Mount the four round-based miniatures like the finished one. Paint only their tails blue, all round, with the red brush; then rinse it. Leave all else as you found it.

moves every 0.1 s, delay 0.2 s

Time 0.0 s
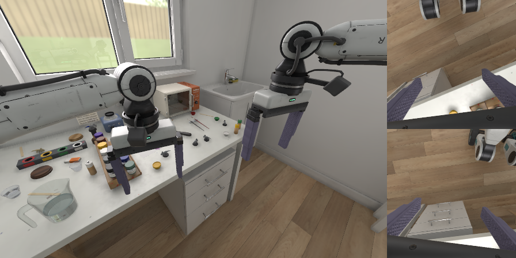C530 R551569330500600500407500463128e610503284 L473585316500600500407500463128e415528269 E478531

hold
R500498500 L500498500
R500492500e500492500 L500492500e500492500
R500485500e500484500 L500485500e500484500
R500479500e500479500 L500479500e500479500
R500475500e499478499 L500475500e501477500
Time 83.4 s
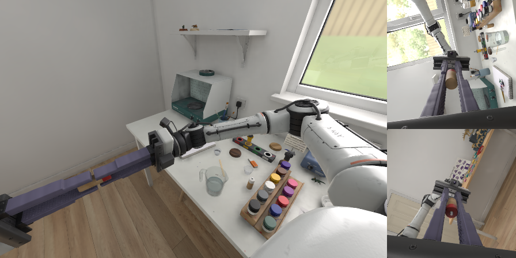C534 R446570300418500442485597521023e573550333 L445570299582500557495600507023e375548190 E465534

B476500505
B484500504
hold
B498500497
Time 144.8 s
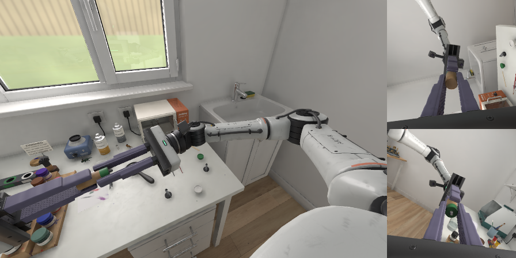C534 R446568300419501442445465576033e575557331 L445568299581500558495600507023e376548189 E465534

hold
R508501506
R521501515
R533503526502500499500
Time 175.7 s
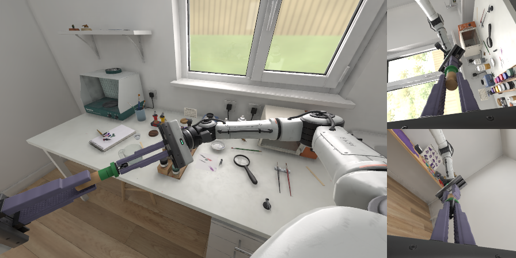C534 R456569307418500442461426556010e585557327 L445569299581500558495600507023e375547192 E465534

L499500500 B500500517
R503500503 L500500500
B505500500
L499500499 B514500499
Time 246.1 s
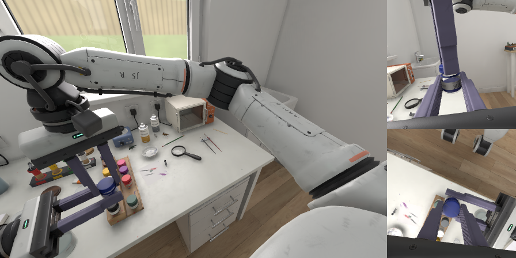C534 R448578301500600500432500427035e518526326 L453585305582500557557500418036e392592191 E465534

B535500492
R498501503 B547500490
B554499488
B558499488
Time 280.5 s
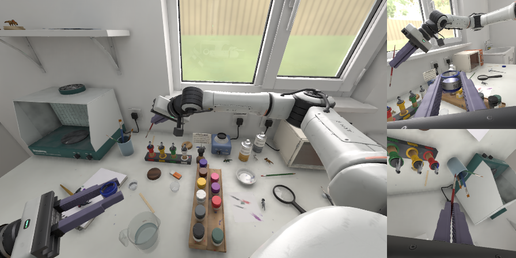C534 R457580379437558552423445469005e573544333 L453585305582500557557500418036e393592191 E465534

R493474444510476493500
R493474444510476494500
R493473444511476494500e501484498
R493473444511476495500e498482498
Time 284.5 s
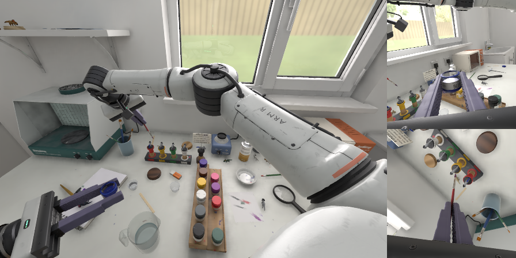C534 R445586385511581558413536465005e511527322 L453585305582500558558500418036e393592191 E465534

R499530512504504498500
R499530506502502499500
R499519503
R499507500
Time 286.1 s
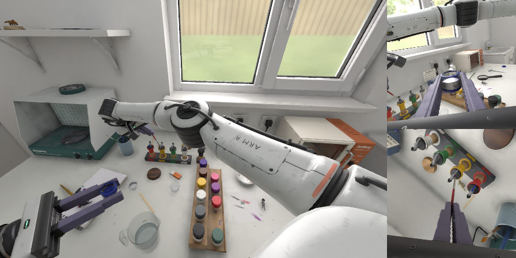C534 R448606394519577561412541476005e500544316 L453585305582500557557500418036e393592191 E465534

R500500496
R500500496
R500501496
R500501496
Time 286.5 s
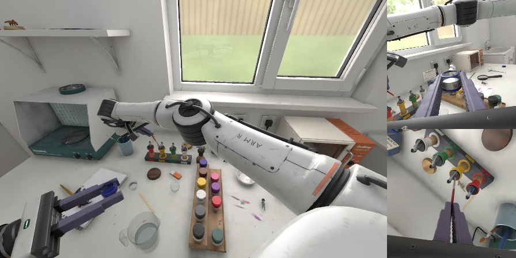C534 R447606392519577561412541476005e501543317 L453585305582500557557500418036e393592191 E465534

R500501496
R500501496
R500501495
R500500496
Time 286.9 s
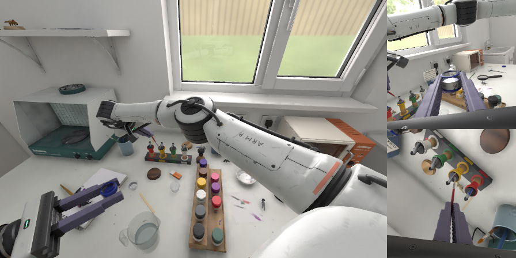C534 R448606390519577561412541476005e502542318 L453585305582500557557500418036e393592191 E465534

R499499497
R497497498
R496494501
R497492505
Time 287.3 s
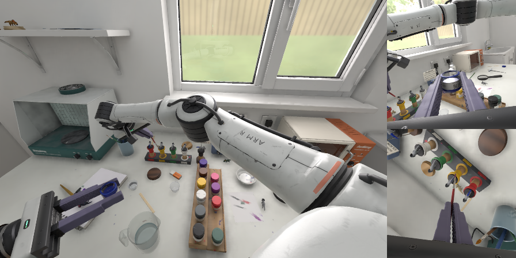C534 R447606389519577561412541476005e503542318 L453585305582500557557500418036e393592191 E465534

R502493507
R507495508
R507500509
R504504507
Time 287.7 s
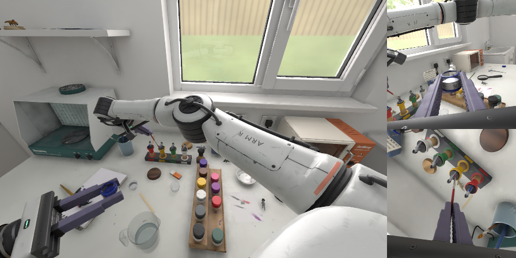C534 R447603391519577561412541476005e501541317 L453585305582500557557500418036e393592191 E465534

R501506504
R499505502
hold
R499501499
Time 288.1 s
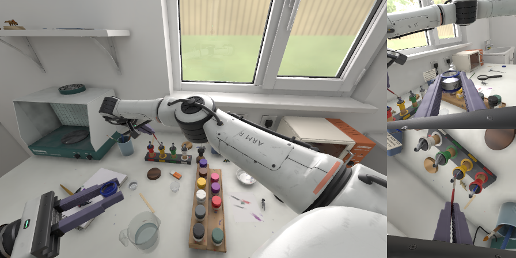C534 R449605393519577561412541476005e502542318 L453585305582500557557500418036e393592191 E465534

R499500498
R500500497
R500501496
R499501496
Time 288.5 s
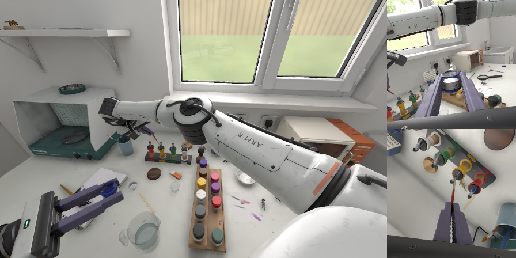C534 R448605393519577561412541476005e501543317 L453585305582500557557500418036e393592191 E465534

R499500496
R499500496
R499501496
R499502496
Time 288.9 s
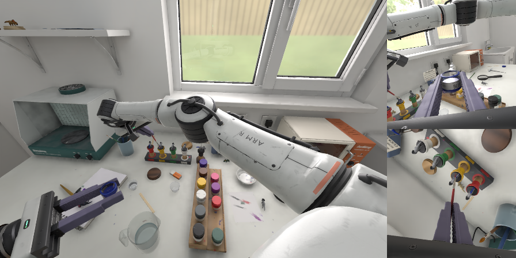C534 R448605391519577561412541476005e502542318 L453585305582500557557500418036e393592191 E465534

R499502496
R499501496
R499499497
R498496498
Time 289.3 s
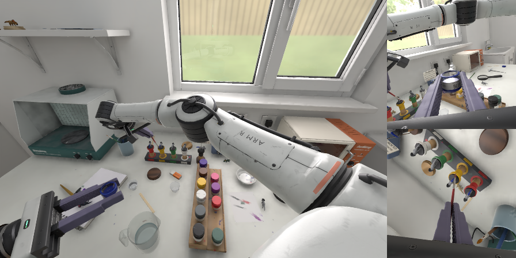C534 R447606389519577561412541476005e503542318 L453585305582500557557500418036e393592191 E465534

R496490503
R494486507
R495490505
hold
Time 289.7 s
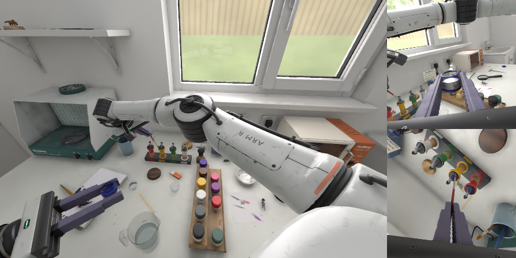C534 R446603390519577561412541476005e501541317 L453585305582500557557500418036e393592191 E465534

R500500501
hold
hold
R503498500501501504500
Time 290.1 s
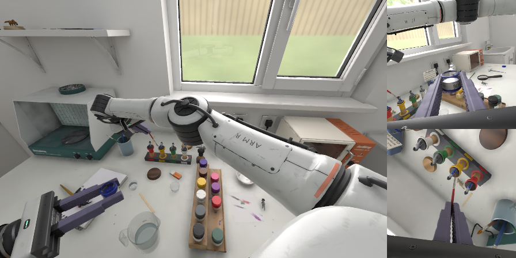C534 R445601391519577561412541476005e499541315 L453585305582500557557500418036e393592191 E465534

R508496500502503509500
R512495500502504512500
R514494499503504515500
R518494498503506520500
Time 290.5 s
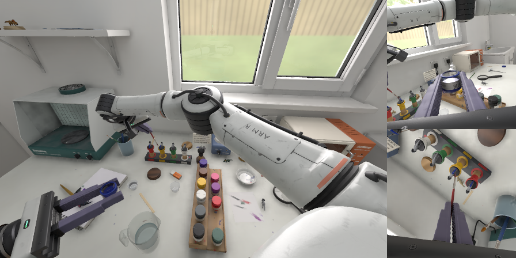C534 R448600391514577563408534479005e505538320 L453585305582500557557500418036e393592191 E465534

R522495498503507524500
R526498498503508528500
R529501496503509532500
R531506496502510535500
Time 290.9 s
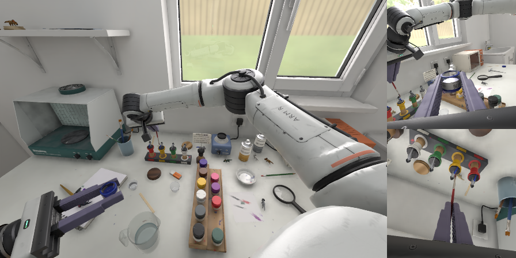C534 R456598390495574567401503489005e528532331 L453585305582500557557500418036e393592191 E465534

R531511496500510536500
R527513496499509532500
R521513498499507526500
R513509499499504517500
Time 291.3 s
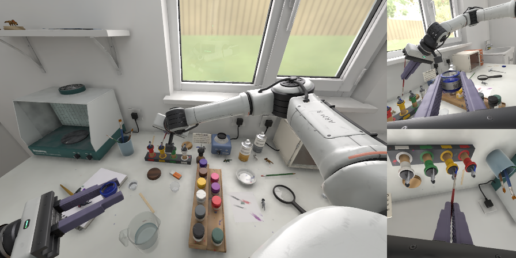C534 R470601389469563571412453503005e560537335 L453585305582500557557500418036e393592191 E465534

hold
hold
hold
R500501501
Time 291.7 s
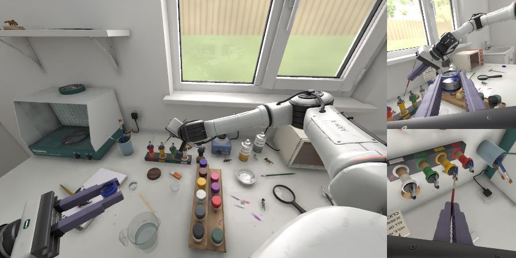C534 R474604388460556572424436508005e573544333 L453585305582500557557500418036e393592191 E465534

R499505504
R497510506
R494511506
R493509504
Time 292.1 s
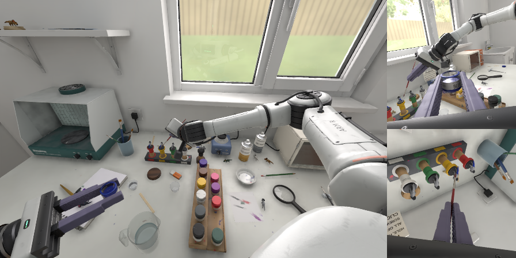C534 R474605389460556572424436508005e573544333 L453585305582500557557500418036e393592191 E465534

R494504502
R495501501
R497500500
hold
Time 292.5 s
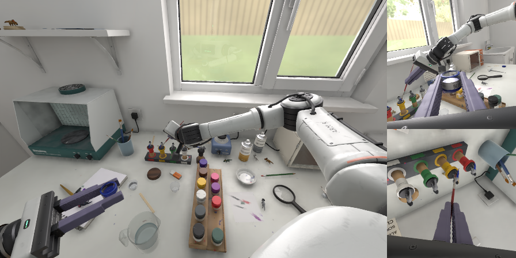C534 R471608391460556572424436508005e569546334 L453585305582500557557500418036e393592191 E465534

R500499499
R499499497
R499500496
R499500495
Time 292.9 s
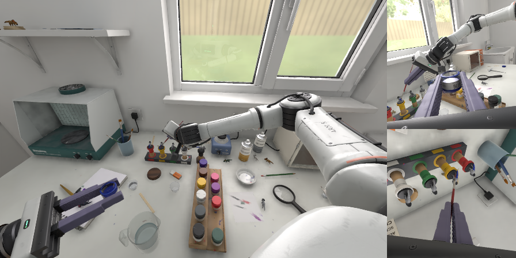C534 R471608391460556572424436508005e569546334 L453585305582500557557500418036e393592191 E465534

R499500496
R499501496
R499501496
R499501496
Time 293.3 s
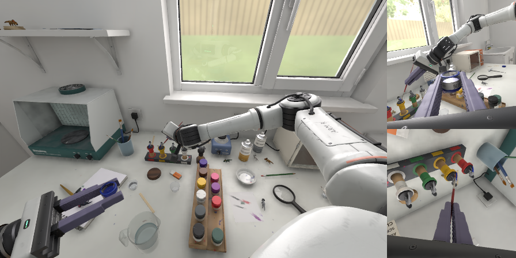C534 R470608389460556572424436508005e568546334 L453585305582500557557500418036e393592191 E465534

R498501496499500500500
R498501495e496496501
R500499496
R503497497
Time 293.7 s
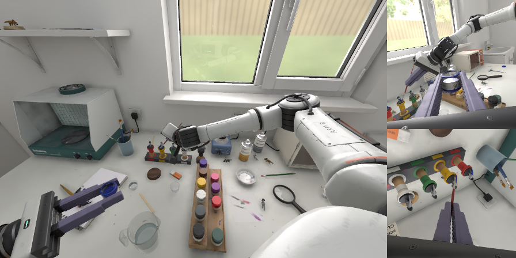C534 R470608387460557572424436509005e568547334 L453585305582500557557500418036e393592191 E465534

R506495501
R506493504
R501492508
R496494510
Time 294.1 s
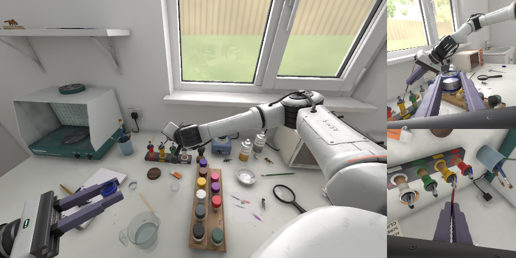C534 R471607386460557572424436508005e569545334 L453585305582500557557500418036e392592191 E465534

R495499510
R497503508
R499505504
R500505501
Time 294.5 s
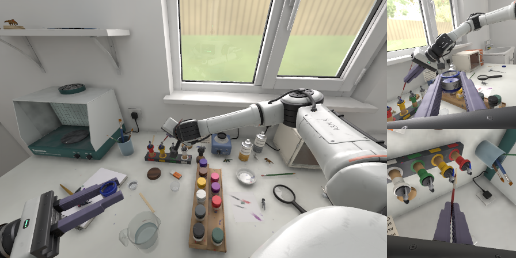C534 R470605391460557572424436509005e568544334 L453585305582500557557500418036e393592191 E465534

R501503500
hold
R500501499
R500501497
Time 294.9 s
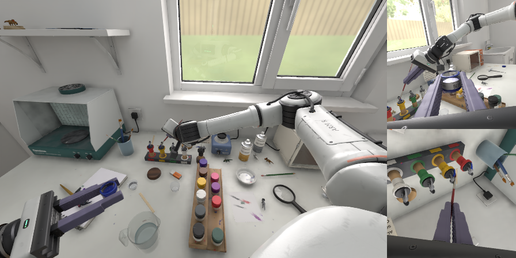C534 R470606391460557572424436508005e568545334 L453585305582500557557500418036e393592191 E465534

R500501496
R500502496
R499502496
R499501495
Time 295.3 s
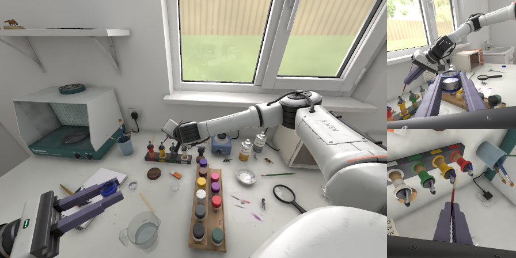C534 R470607390460557572424436508005e568545334 L453585305582500557557500418036e392592191 E465534

R500501495
R500502496
R500502496
R500502495
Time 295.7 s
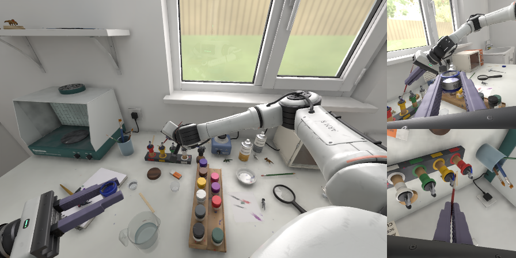C534 R470607388460557572424436508005e568545334 L453585305582500557557500418036e393592191 E465534

R501500496
R502496498
R506490503
R510487506
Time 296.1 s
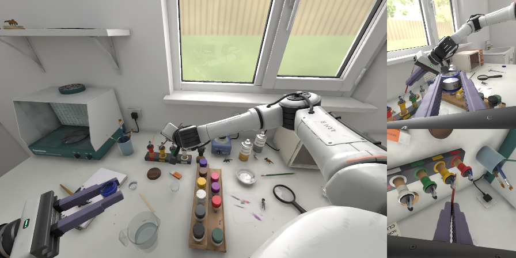C534 R470608386460557572424436508005e568546334 L453585305582500557557500418036e393592191 E465534

R508491505
hold
hold
hold
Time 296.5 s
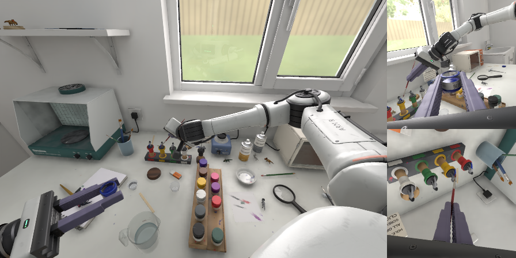C534 R473604388460557572424436508005e572544333 L453585305582500557557500418036e392592191 E465534

hold
hold
hold
hold
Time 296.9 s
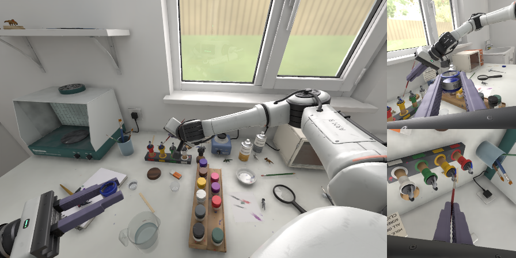C534 R473604388460557572424436508005e572544333 L453585305582500557557500418036e392592191 E465534

hold
hold
R500484499
R499467497501499500500
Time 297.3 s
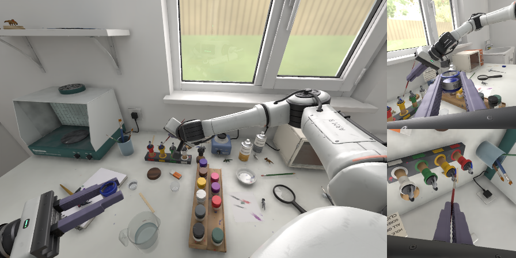C534 R473604388460557572424436508005e572544333 L453585305582500557557500418036e393592191 E465534

R496456488501494497500e506478497
R492453477501488493500e510472495
R488459463503480490500
R485468453504475488500
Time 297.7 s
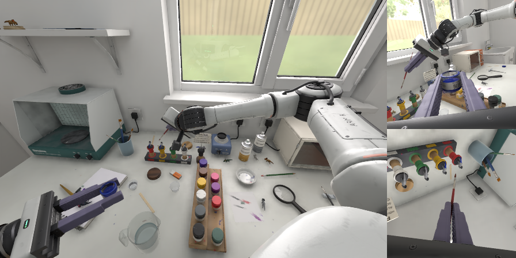C534 R472589384457557570421438503005e574538332 L453585305582500557557500418036e393592191 E465534

R484472449506473488500
R484473448507471489500
R484474447507471491500
R484473447508471492500
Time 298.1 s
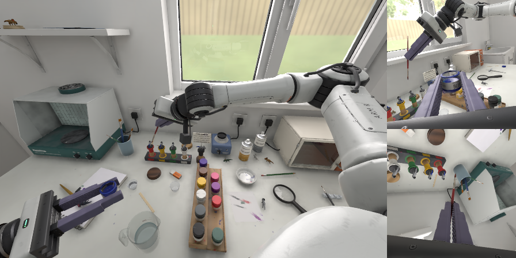C534 R465574363444561556417454467005e578529330 L453584305582500557557500418036e392592191 E465534

R484473447509470493500e501483495
R484473446510470494500e499481495
R484473446511471496500
R484473447512471497500
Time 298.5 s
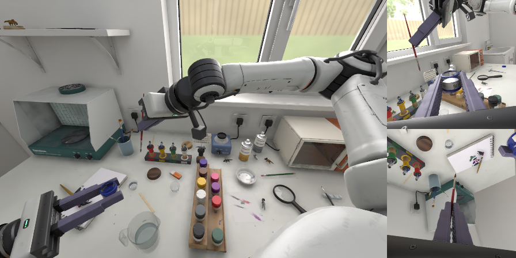C534 R459562340431563535437470429005e580523327 L453585305582500557557500418036e393592191 E465534

R485472447512471499500
R486474447512471500500
R487489451512474501500
R488506460510478502500
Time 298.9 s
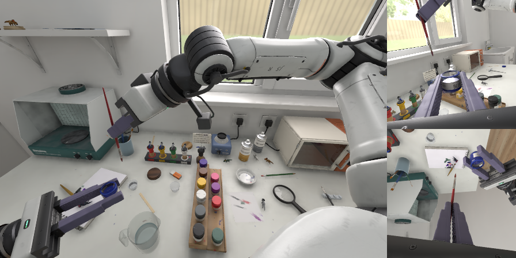C534 R452550316422561514473488404005e577516326 L453585305582500557557500418036e393592191 E465534

R493524476506486502500e495508505
R498536492e498512505
R500535499e499514506
R501527500e499512505
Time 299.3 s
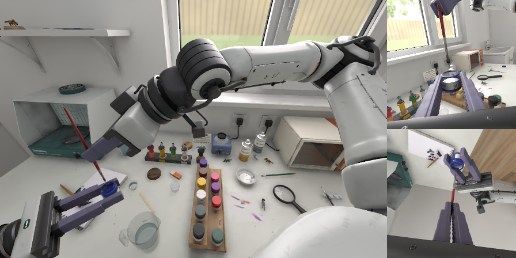C534 R448555301419558500500500400005e573517328 L453585305582500557557500418036e393592191 E465534

R501515499500500500500e499506502
R500505500
hold
hold
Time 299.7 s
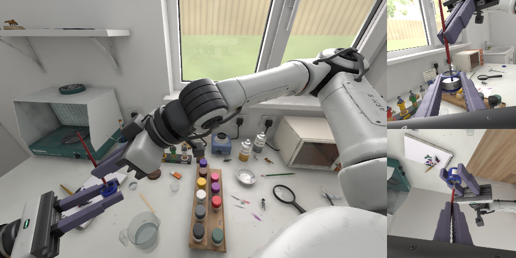C534 R448565301418558500500500400005e573521330 L453585305582500557557500418036e393592191 E465534

hold
R500482501
R501464503499501500500
R506457512497507499500
